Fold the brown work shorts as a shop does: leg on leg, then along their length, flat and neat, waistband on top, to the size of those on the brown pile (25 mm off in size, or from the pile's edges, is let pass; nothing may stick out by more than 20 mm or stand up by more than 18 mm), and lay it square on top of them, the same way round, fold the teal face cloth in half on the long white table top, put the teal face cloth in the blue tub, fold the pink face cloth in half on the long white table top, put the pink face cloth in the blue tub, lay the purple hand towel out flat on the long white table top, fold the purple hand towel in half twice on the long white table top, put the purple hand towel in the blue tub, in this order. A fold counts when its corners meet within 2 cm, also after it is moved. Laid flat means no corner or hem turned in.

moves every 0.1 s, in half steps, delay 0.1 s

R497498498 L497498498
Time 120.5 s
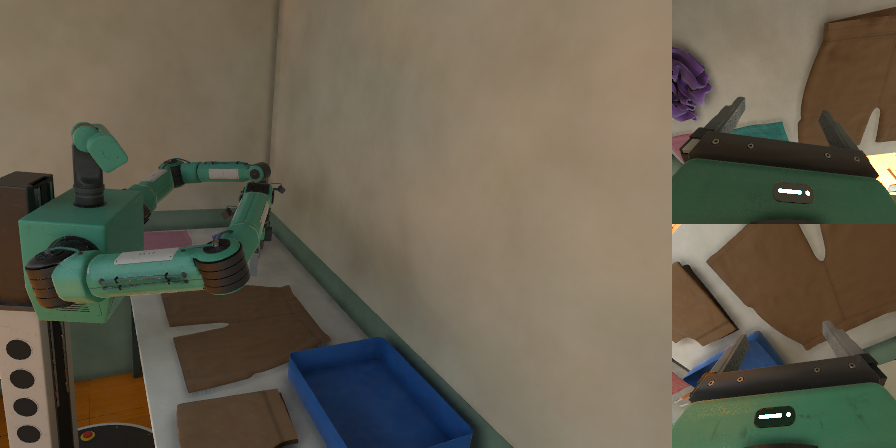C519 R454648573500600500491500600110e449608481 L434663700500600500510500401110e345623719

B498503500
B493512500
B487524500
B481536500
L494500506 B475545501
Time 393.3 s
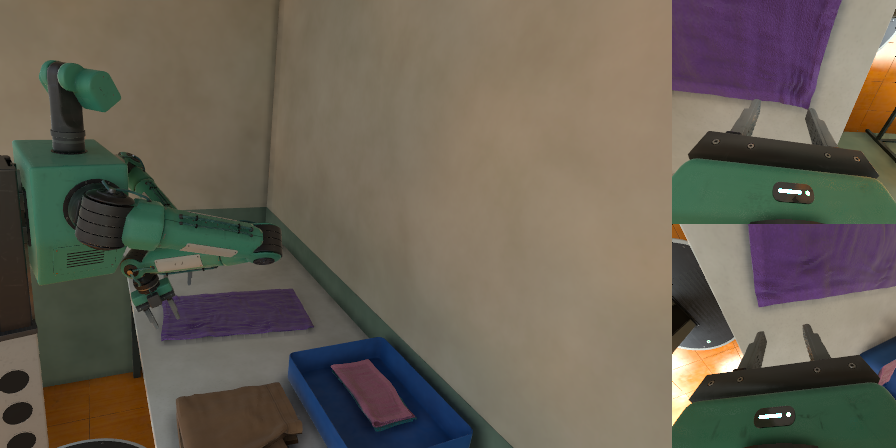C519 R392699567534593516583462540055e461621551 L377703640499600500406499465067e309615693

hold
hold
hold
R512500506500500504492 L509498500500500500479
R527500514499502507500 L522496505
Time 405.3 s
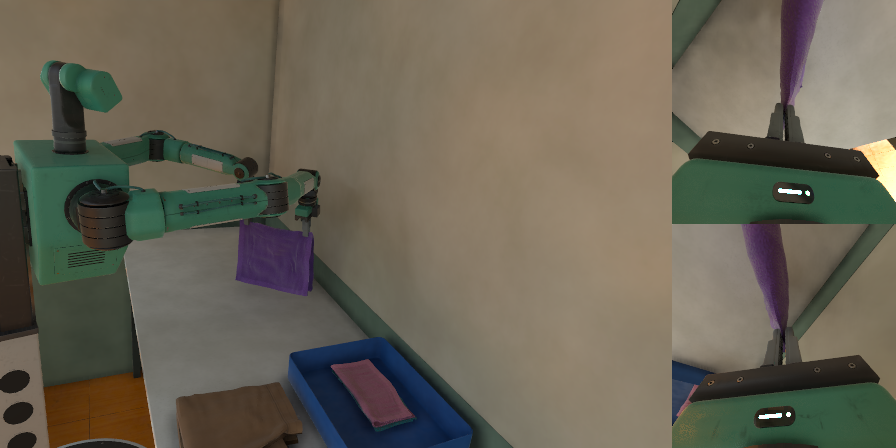C519 R488651659505598519527480594006e460590558 L430651676505598519473520406004e338591688

R504496509 L502496499502494499500
R500496500
R498496496500500500490
R498498496500500500500
R498498496
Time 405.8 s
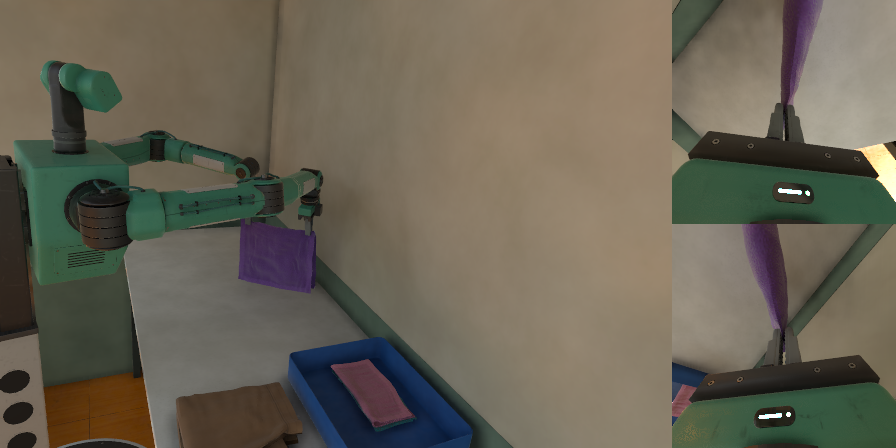C519 R489651660505598520525479595005e458590560 L431651676505598520475521405004e339591688

hold
hold
hold
hold
R499496494 L500498496
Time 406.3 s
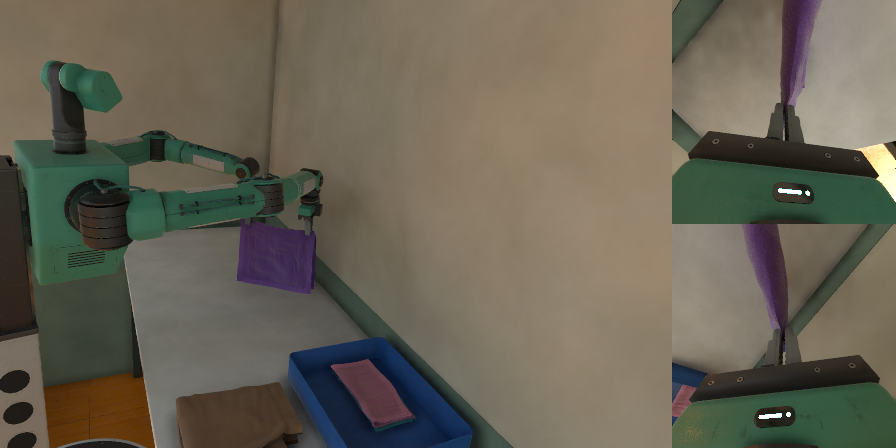C519 R489651660505598520525479595005e458590560 L431651676505598520475521405004e339591688

R498496492
L500496496
hold
hold
L498498496
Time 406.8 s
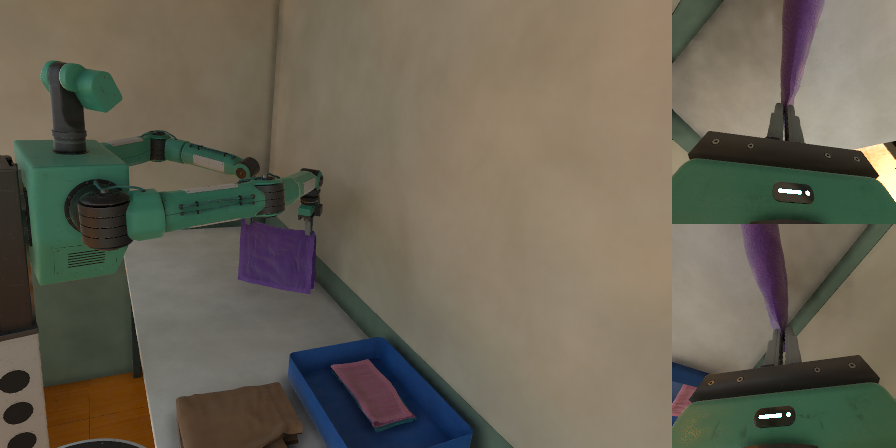C519 R489650660505598520525479595005e459590559 L431651676505598520475521405004e339591688

hold
hold
hold
hold
hold
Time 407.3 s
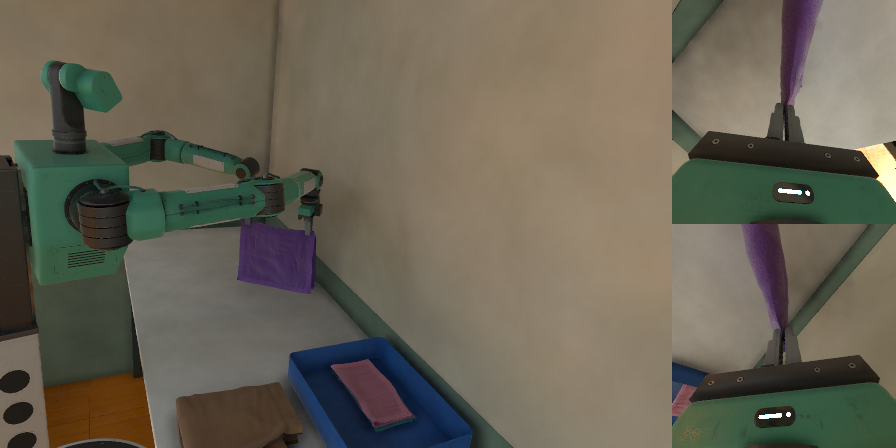C519 R489650660505598520525479595005e459590559 L431651676505598520475521405004e339591688

hold
hold
hold
hold
hold
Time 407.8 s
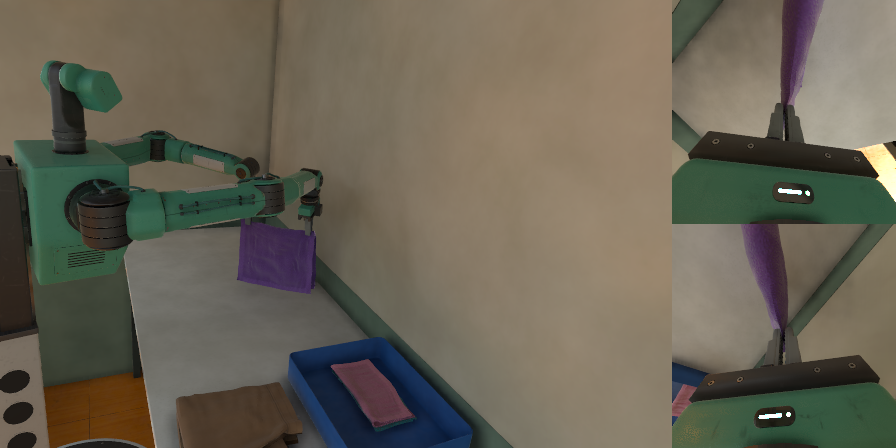C519 R489650660505598520525479595005e459590559 L431651676505598520475521405004e339591688

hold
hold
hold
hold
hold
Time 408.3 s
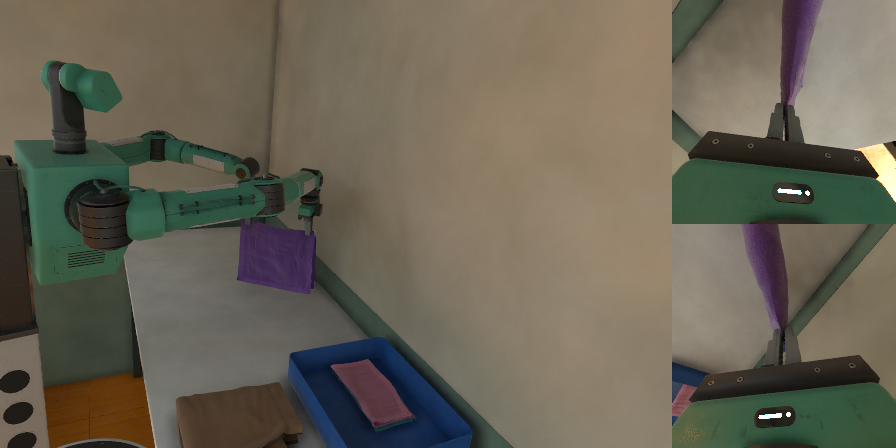C519 R489650660505598520525479595005e459590559 L431651676505598520475521405004e339591688

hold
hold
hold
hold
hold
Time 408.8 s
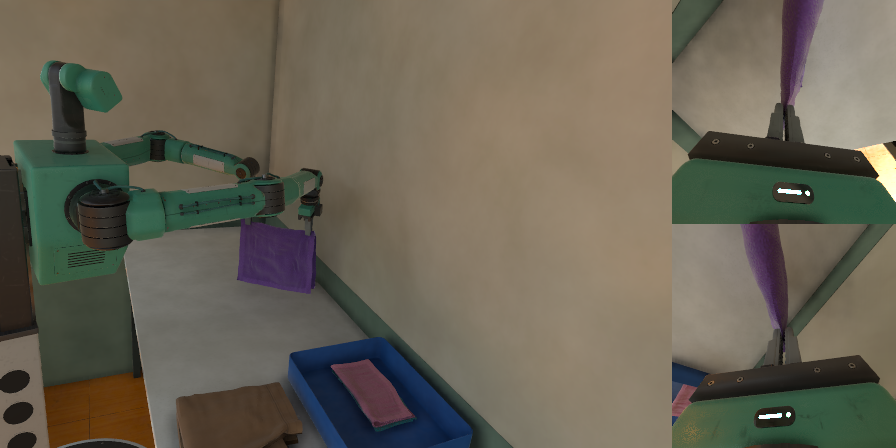C519 R489650660505598520525479595005e459590559 L431651676505598520475521405004e339591688

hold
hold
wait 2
R465498505 L465498505
R443498509 L443498511
R482496500 L484496503
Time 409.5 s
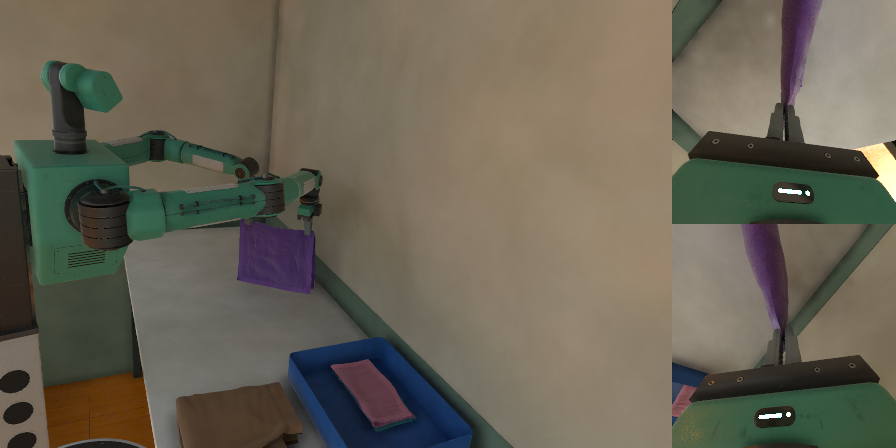C519 R485651661505598520525479595005e459589559 L426651677505598520475521405004e333591690

R544494486 L544496486e553496482
R581500475 L580500473
R575502476 L575500476
R512498492 L513498494
R445494510 L448494511
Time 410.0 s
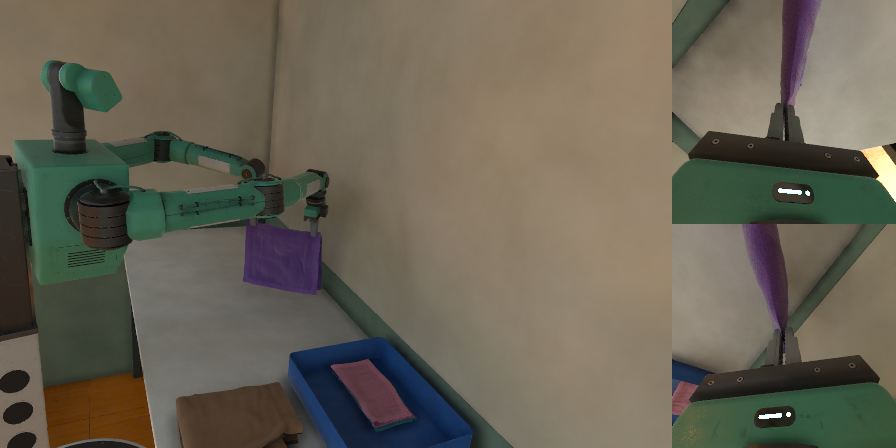C519 R497651658504598520525479594005e459591560 L438651673504598520475520405004e344591686

R424492516 L424494518
R443494509 L442496514
R492500497 L491500500
R534502488 L534500488
R543500484 L543500484e543496484
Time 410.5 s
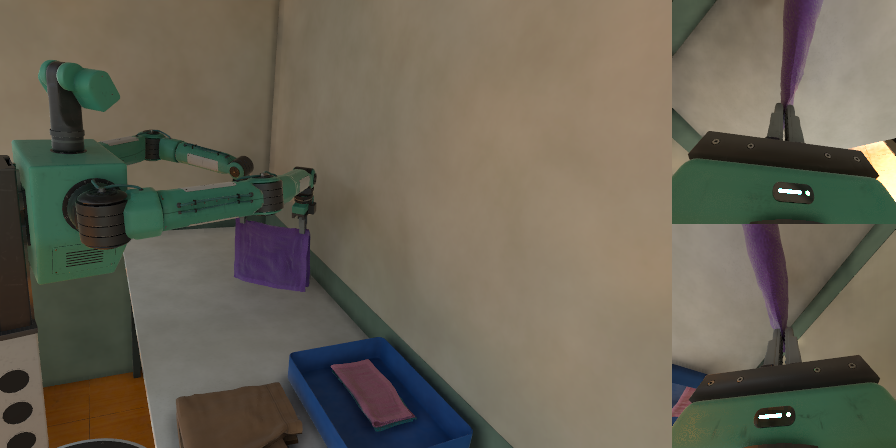C519 R486650661506598520525479595005e459590559 L427651676505598520475521405004e338591689

R525498488 L526498490
R498494496 L499494498
R478494501 L481494502
L483496501
hold
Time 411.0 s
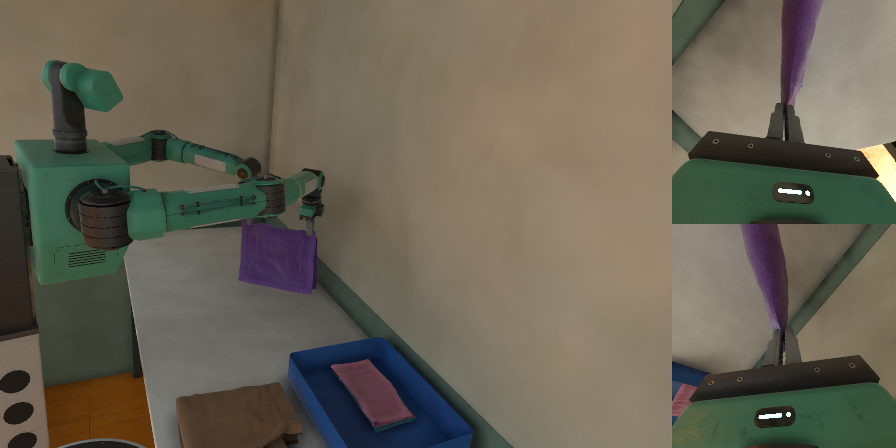C519 R489650660505598520525479595005e459590559 L431651675505598520475521405004e339590688

hold
R500500496
hold
hold
R496496497 L496496500
